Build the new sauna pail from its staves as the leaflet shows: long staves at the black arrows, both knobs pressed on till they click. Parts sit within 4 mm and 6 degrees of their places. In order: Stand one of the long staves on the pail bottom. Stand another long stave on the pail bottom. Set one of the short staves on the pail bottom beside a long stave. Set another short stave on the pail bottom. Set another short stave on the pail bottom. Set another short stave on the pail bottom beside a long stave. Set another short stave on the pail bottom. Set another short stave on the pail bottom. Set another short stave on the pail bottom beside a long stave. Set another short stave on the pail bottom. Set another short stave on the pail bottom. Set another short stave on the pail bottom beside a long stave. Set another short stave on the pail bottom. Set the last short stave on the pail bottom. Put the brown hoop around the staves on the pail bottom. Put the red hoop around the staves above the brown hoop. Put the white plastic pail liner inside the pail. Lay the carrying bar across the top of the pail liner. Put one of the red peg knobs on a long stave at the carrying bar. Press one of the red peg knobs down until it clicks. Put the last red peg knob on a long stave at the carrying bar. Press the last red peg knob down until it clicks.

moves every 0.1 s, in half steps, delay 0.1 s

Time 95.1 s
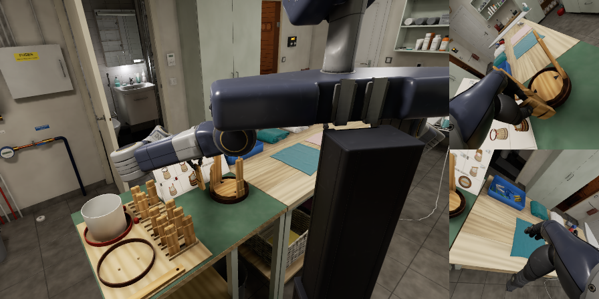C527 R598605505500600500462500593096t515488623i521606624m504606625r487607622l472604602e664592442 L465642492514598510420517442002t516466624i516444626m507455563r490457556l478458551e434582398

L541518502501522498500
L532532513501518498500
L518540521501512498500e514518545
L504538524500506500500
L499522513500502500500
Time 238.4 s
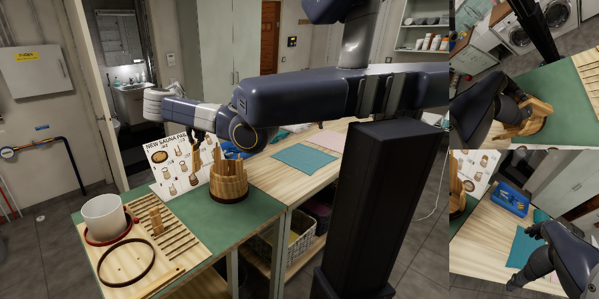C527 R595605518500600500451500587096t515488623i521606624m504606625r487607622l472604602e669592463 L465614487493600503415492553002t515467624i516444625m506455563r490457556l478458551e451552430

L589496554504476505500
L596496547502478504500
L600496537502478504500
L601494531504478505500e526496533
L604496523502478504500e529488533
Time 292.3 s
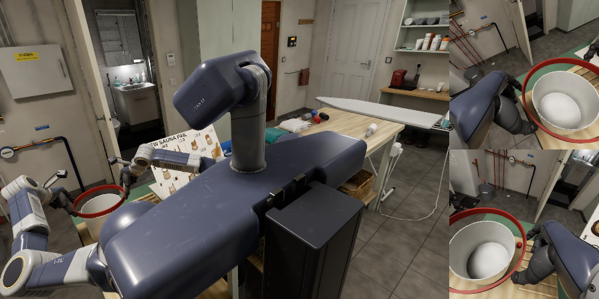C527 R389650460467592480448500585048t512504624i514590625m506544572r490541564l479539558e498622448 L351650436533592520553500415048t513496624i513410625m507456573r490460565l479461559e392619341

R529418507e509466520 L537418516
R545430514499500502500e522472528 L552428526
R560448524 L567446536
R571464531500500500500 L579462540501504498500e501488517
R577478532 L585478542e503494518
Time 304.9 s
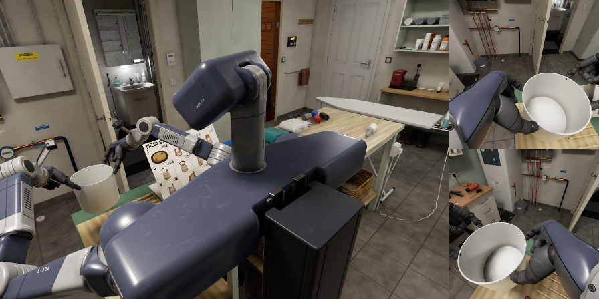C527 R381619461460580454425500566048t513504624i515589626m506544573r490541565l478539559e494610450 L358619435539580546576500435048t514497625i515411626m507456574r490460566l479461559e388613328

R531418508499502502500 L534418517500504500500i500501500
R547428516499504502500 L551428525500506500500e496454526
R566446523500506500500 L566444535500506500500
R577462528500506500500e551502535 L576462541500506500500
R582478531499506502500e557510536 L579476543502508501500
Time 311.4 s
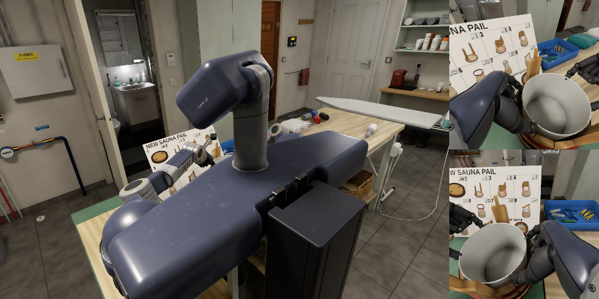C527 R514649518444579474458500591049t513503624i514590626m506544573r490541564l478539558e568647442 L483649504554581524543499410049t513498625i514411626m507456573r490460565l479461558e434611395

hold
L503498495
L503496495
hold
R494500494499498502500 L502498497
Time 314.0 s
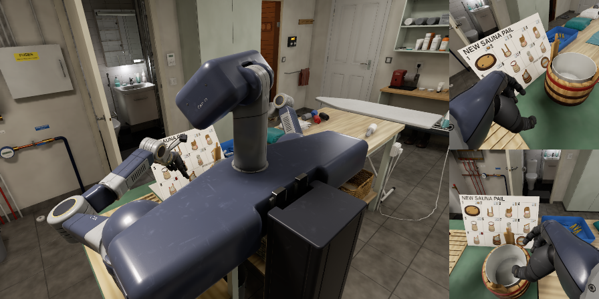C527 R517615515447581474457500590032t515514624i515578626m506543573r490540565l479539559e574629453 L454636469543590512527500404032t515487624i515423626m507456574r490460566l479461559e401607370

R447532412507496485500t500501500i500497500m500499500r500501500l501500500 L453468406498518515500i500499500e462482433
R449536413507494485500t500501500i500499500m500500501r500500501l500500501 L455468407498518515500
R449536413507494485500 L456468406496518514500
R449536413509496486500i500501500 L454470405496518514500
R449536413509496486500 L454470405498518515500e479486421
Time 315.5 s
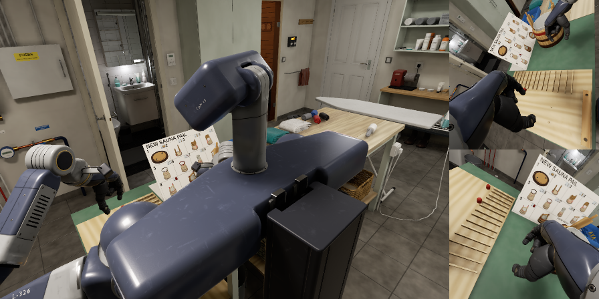C527 R474645445487599492446500584030t515516624i515577626m506544574r490540566l478539560e552642452 L415614394502600500481501402029t515484624i515423625m507456574r490460566l479461559e390604306

R449538416509496486500e388426543 L497502493
R450538414509496486500e372428523
R450538414509496486500e365432500
R451538412509496486500e363438477
R451538412509496486500e368440459
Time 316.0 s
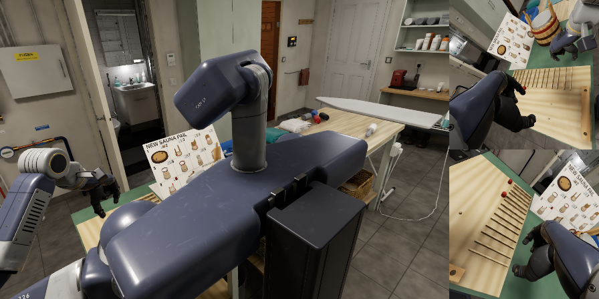C527 R459657419503600502442500582030t515516624i515577626m506544574r490540566l478539560e520622460 L413614391501600500479500402029t515484624i515423625m507456574r490460566l479461559e391606303

R451538412507494488500e377436443
R451538412507494488500e384438424
R453536413510496488500e394446409
R452536415510496488500e409458400
R453538418507494488500e431488400
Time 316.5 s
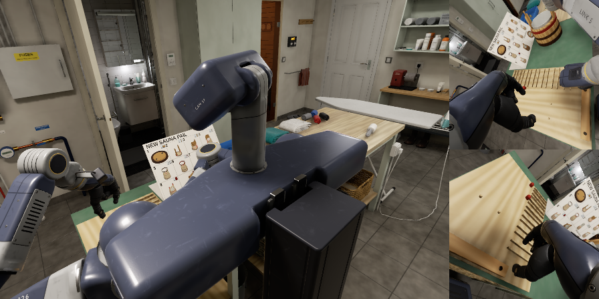C527 R445668396516598512439500579030t515516624i515577626m506544574r490540566l478539560e485606442 L413614390501600500479500402029t515484624i515423625m507456574r490460566l479461559e391606303

R458540424506494490500e449510404
R470542443507496493500
R482538465505498496500
R494522484
hold
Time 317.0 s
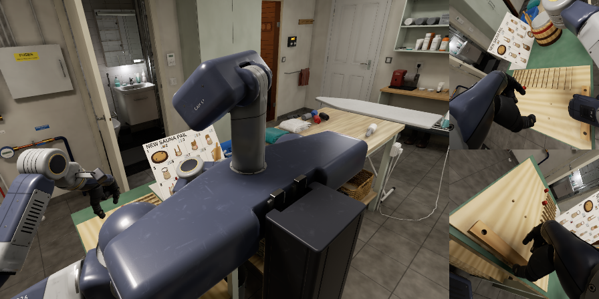C527 R435679380523595519436500577030t515516624i515577626m506544574r490540566l478539560e472607418 L413614390501600500479500402029t515484624i515423625m507456574r490460566l479461559e391606303

hold
hold
R506514502
R510530504
R508536503
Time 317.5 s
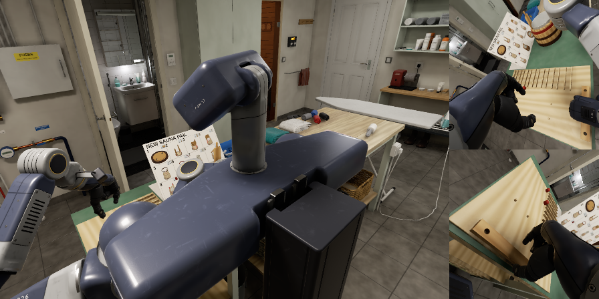C527 R436681381523595519436500577030t515516624i515577626m506544574r490540566l478539560e472609418 L413614390501600500479500402029t515484624i515423625m507456574r490460566l479461559e391606303

R504532500
R503518499
hold
R503500499
Rt500504500i500495500
Rt500505500i500494500
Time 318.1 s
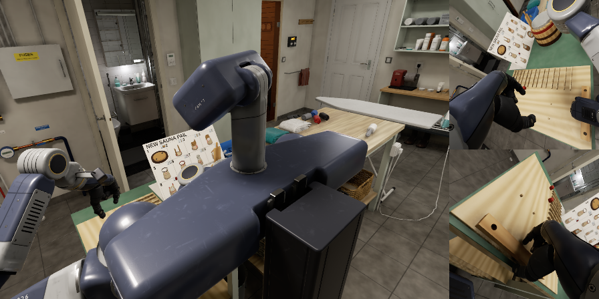C527 R436687381523596519436500577030t515516624i515577626m506544574r490540566l478539560e473613417 L413614390501600500479500402029t515484624i515423625m507456574r490460566l479461559e391606303

Rt500505500i500494500
Rt500504500i500494500
Rt500504500i500493500
Rt500504500i500493500
Rt500504500i501493500
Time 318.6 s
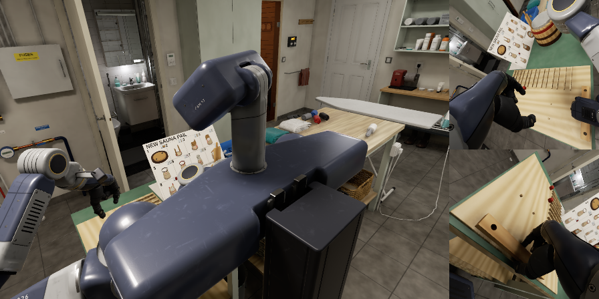C527 R436687381523596519436500577019t515523624i515569626m506544574r490540566l478539560e473613417 L413614391501600500479500402029t515484624i515423625m507456574r490460566l479461559e391606303

Rt500504500i501493500
Rt500505500i501492500
Rt500502499i501494498
Rt500507498i501491497m500500498r500500498l501500498
Rt501511497i502487496m500500497r500500497
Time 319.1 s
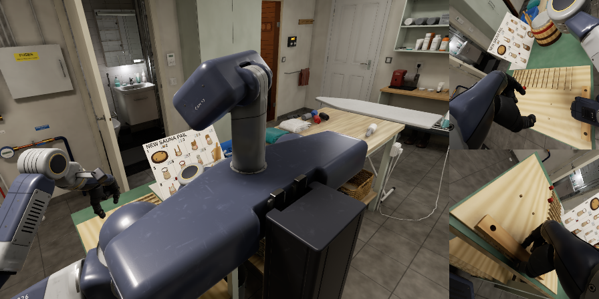C527 R436687381523596519436500577014t515525625i515565627m506544574r490540566l478539560e473612417 L413614391501600500479500402029t515484624i515423625m507456574r490460566l479461559e391606303

Rt501510498i501492498l501500497
Rt500506499i500495499m500500497r500500497l501500497
Rt500507499i501494498m500500497r500500497
Rt500506499i501495499m500500497r500500497l500500498
Rm500500497r500501498l500501498
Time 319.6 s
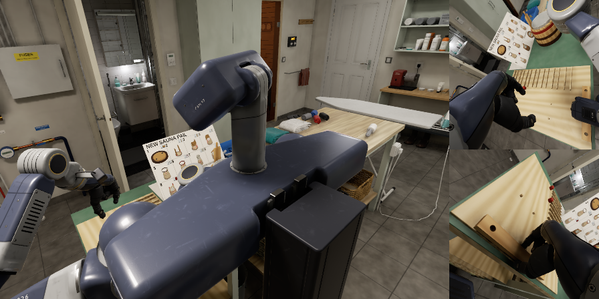C527 R436687381523596519436500577014t515525624i515564626m507544570r490540562l479539556e473613417 L413614390501600500479500402029t515484624i515423625m507456574r490460566l479461559e391606303

Rm500500497
Rt501507498i501493498r499501499l500501499
Rt501509498i501491497m500500498r499501498l500501499
Rt500506499i500494498e505516503
Rt500506499r500501499e510530506
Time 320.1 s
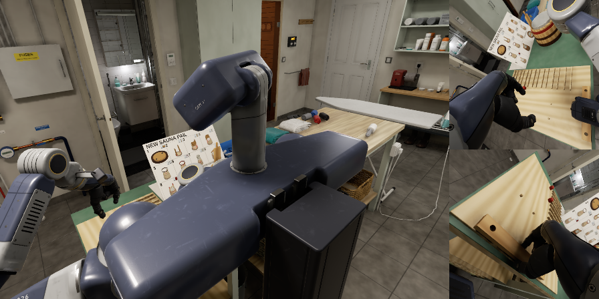C527 R436687381523596519436500577014t516525624i515564626m507544566r490541559l479541553e473613417 L413614391501600500479500402029t515484624i515423625m507456574r490460566l479461559e391606303

R504490500i501494499e509522508
R505470503i501495499
R510452518499496502500m500500501
R523444543500486500500r500500501
R535444567500478500500l500499501
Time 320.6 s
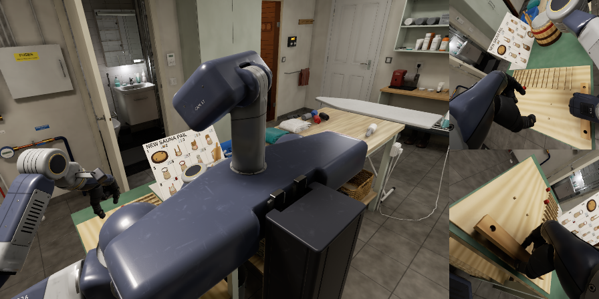C527 R437680384522596519434500575014t515525624i515564626m507544566r490542559l478541553e475615421 L413614390501600500479501402029t515484624i515423625m507456574r490460566l479461559e391606303

R542448583500472500500i501494498e550456600
R546452588500470500500t501508499i501492498r500500499e563448602
R547454587500470500500t501509498i501491498m500500499l500501499e580446602
R547454587501470498500t501510498i501490498m500500498r500501498l501501498e594446595
R547454587501470498500t501511497i501489497m500500497r500501498
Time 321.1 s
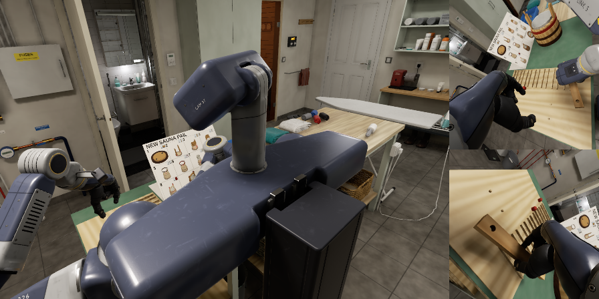C527 R447667405516596524418500557014t516525624i515564626m507544566r490542559l478540554e491602448 L413614391501600500479500402029t515484624i515423625m507456574r490460566l479461559e391606303

R547456587500470500500t501512497i502488496m500501498r500501498l500501498e631462581
R546454588500470500500m500501498e651458567
R546454588500470500500
R546454588500470500500
R546454588500470500500
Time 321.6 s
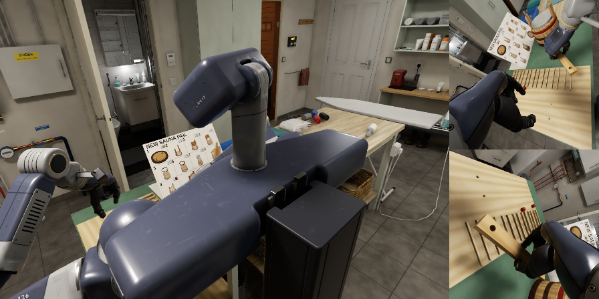C527 R461653432508596528404500527014t516526624i516564625m507545563r490543557l478542551e529589468 L413614391501600500479500402029t515484624i515423625m507456574r490460566l479461559e391606302

R548454589500470500500e669470479
R546454588500468500500e655492465
R545454590500468500500e628492455
R545454590500470500500e604494455
R545454590500470500500
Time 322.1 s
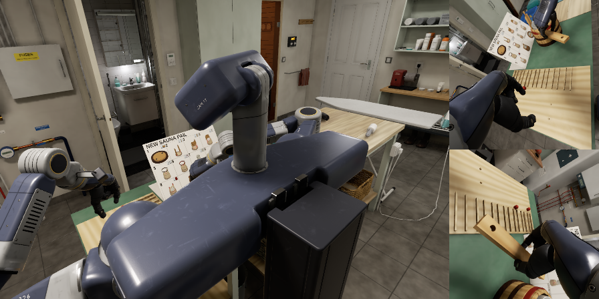C527 R472642454501596529400500501014t516526624i516564625m507545563r490543556l478542551e572582461 L413614391501600500479500402029t515484624i515423625m507456574r490460566l479461559e391606303

R545454590500468500500
R544454587500468500500
R544454587500468500500
R544456587501468498500e497526505
R544456587501468498500e483508513
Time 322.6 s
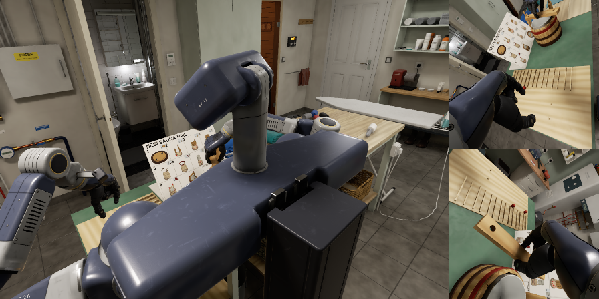C527 R485628482491596527405499469014t516526624i516564625m507545563r490543556l478542551e586590455 L413614391501600500479500402029t515484624i515423625m507456574r490460566l479461559e391606303

R543454586501468498500e472498518
R543460586501470498500e462496523
R544470587501470498500e449492529
R538494574501474498500e451496526
R523524546503484499500e468510517
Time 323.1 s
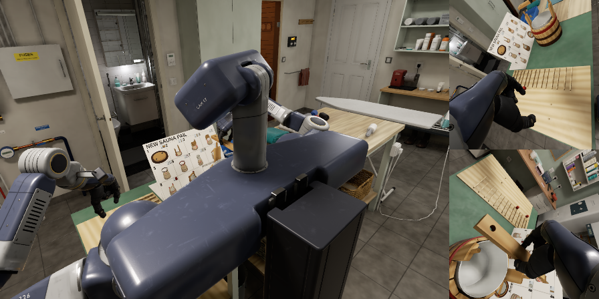C527 R497618506483596523418499443014t516526624i516564625m507545563r490543556l478542551e578591460 L413614391501600500479500402029t515484624i515423625m507456574r490460566l479461559e391606303

R510534521503492499500e485510509
R504518505t502510498i501491498r500501499e492508505
R501502498501500498500t501506499i500494499e493502503
Ri500495499m500499502r500500501l501499501e493498503
Rt500505499r500499502l501499502
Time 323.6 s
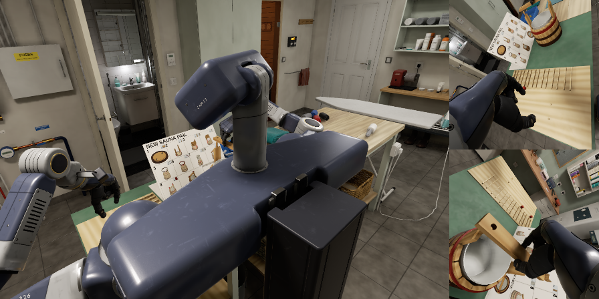C527 R499623511482596523421500438014t516526624i515564626m507545563r490543556l478542551e574593462 L413614391501600500479500402029t515484624i515423625m507456574r490460566l479461559e391606303

Rm500499503r500499503
R499500497
R500504496501498503500
R498506496501496503500
R498508496501496503500
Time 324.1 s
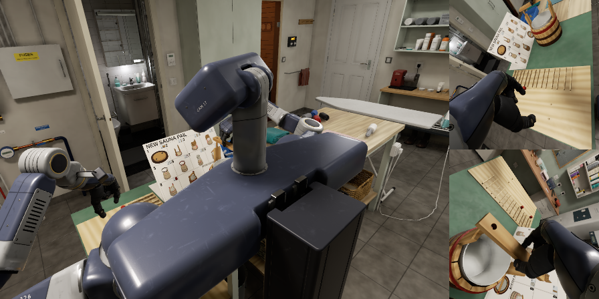C527 R499624511481595523422499437014t516526624i515565626m507544566r490542559l479541553e574593462 L413614391501600500479500402029t515484624i515423625m507456574r490460566l479461559e391606303

R498508496502496501500
R499508497
R499508497
R501508498
R502506497
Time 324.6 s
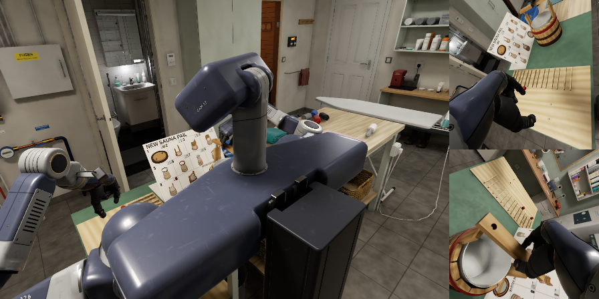C527 R498626511480595523423499436014t516526624i515565626m507544566r490542559l479541553e573595462 L413614391501600500479500402029t515484624i515423625m507456574r490460566l479461559e391606303

R502504497
R501500498
hold
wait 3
R500498496
hold
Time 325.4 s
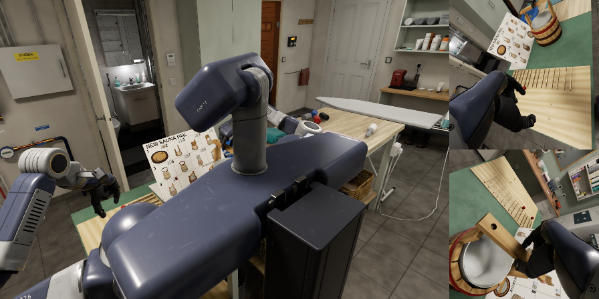C527 R498627511480595523423499436014t516526624i515565626m507544566r490542559l479541553e574596462 L413614391501600500479500402029t515484624i515423625m507456574r490460566l479461559e391606303

hold
R501508498
R501520498498500499500
R502524497t499505499m500500501l500500501
R502522497t499504499i501495499
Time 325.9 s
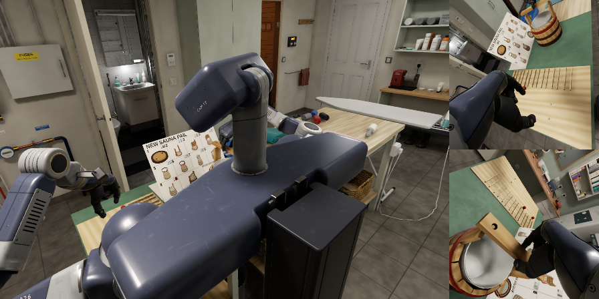C527 R498630511480595523423499436014t516526624i515565626m507544566r490542559l479541553e573597462 L413614391501600500479500402029t515484624i515423625m507456574r490460566l479461559e391606303

R502512497t500501500i500498500l500499500e500502500
Rt501499500i500501500m500500499l500500499e496498502
Rt501498500i500502500m500500499
R499500497499500502500t501497500i500503500
Rt500496500i500504500
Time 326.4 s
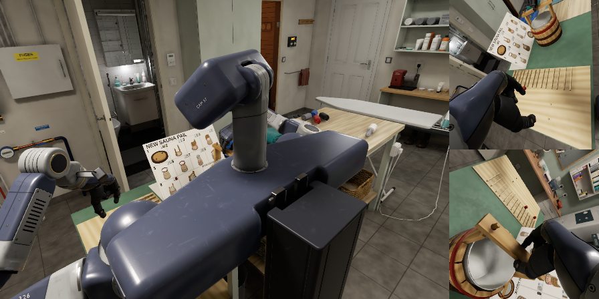C527 R498633510480595522423499436016t516524624i515566626m507544566r490542559l478541553e574599462 L413614391501600500479500402029t515484624i515423625m507456574r490460566l479461559e391606303

Rt499493500i500510499m500499503r500500502l501499502
R501498498t499496500i500508499m500498504r500500503l501499504
Rm499500506l500499503
Ri500501500m499501506l500500503
R501494498r499500502l500500502
